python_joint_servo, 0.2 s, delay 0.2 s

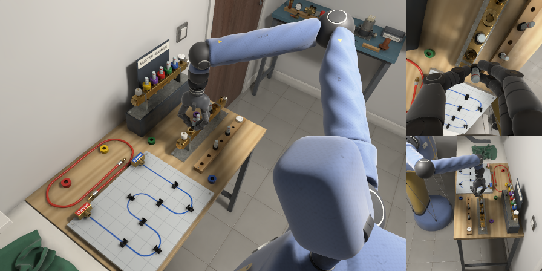R joints 119 47 -126 110 -71 14 -70, 723 -335 173, 0 0 -100, -78 -62 0, 13, tips 0 -19 176, 15 17 178, -15 16 177. Torso joints 735. Camera 85 301 1118, 45 -49 -75, -67 -74 9
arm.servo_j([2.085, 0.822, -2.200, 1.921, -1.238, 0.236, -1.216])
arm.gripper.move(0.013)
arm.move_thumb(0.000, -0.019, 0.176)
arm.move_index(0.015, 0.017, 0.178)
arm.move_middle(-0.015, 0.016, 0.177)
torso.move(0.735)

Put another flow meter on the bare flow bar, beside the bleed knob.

arm.servo_j([2.098, 0.802, -2.205, 1.860, -1.247, 0.265, -1.422])
arm.gripper.move(0.000)
arm.move_thumb(0.000, 0.003, 0.166)
arm.move_index(0.015, -0.002, 0.170)
arm.move_middle(-0.015, 0.000, 0.171)
